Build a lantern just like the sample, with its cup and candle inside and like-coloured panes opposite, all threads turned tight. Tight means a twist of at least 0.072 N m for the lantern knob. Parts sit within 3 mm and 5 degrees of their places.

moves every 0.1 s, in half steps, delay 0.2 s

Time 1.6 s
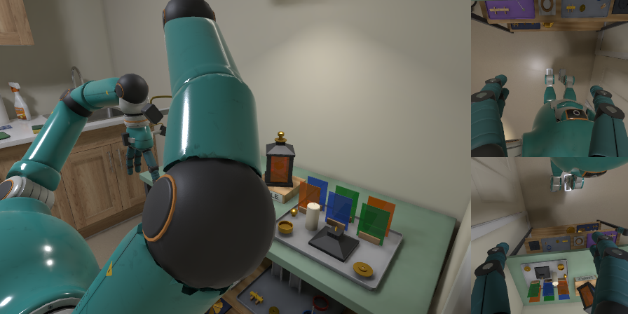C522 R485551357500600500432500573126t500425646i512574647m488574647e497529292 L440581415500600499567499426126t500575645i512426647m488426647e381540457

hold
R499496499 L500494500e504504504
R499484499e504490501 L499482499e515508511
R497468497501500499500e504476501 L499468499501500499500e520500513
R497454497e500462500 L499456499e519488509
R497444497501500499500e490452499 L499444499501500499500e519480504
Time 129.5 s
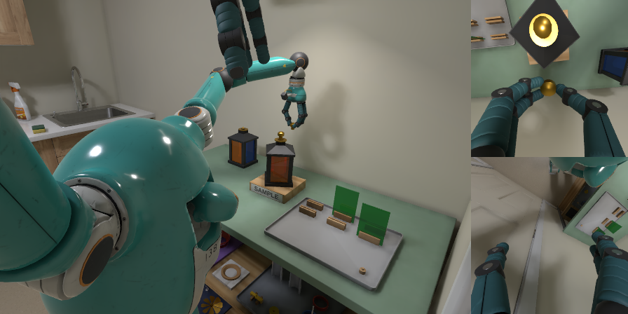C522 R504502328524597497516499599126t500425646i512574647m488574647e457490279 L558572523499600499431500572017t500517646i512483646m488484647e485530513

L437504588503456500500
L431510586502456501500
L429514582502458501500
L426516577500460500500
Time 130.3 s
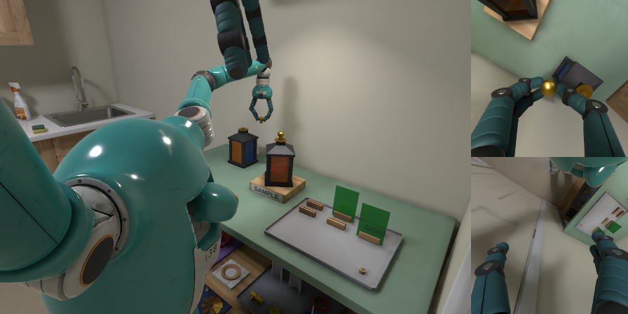C522 R504502328524597497516499599126t500425646i512574647m488574647e457490279 L527577559500600499401500516017t500517646i512483646m488484647e469534516

L435520551500470500500
L450514538502478501500
L467510525502486501500
L483506513500492500500
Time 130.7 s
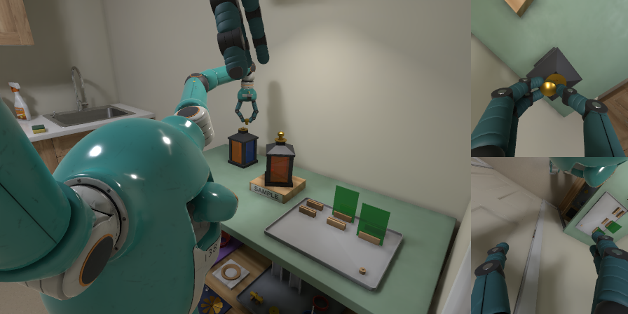C522 R504503328524597497516499599126t500425646i512574647m488574647e457490279 L513582570500600499400500493017t500517646i512483646m488484647e464535516

hold
hold
hold
hold
hold
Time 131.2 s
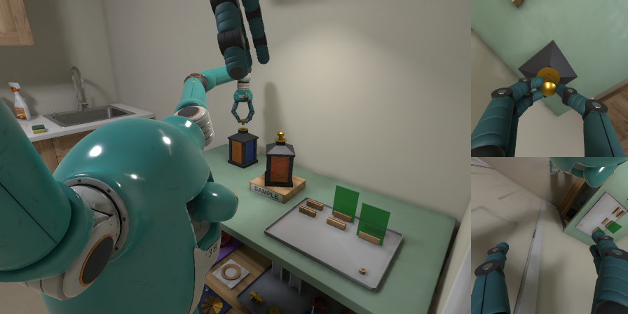C522 R504502328524597497516499599126t500425646i512574647m488574647e457490279 L511582572500600499401500489017t500517646i512483646m488484647e463535516

hold
L500508500502500501500
L500516500t500489496m500510496
L500518500i500507498m500510497
L500516500501506498500
L502510501501530498500
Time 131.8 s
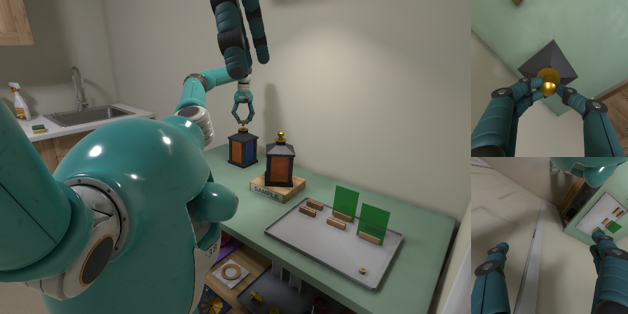C522 R504502328524597497516499599126t500425646i512574647m488574647e457490279 L511585572499600500401499489017t500518646i512483646m488484647e463536516

L499504502500558500500
L500504503499586502500e503508502
L500504503499608502500
L502504501499616502500
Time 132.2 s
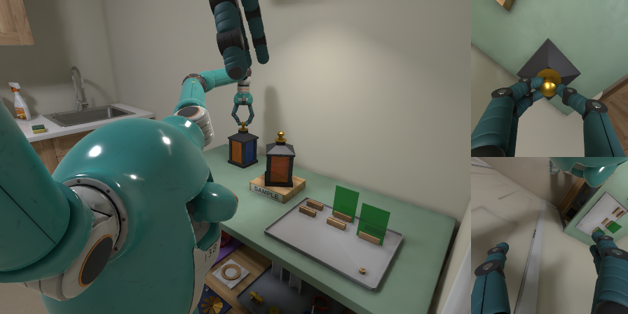C522 R504503328524597497516499599126t500425646i512574647m488574647e457490279 L511586572501600501402500520017t500518646i512483646m488484647e462537516

L502504501499618502500e504506501
L502504501499618502500
L502504501499618502500
L502504501499618502500e502504501
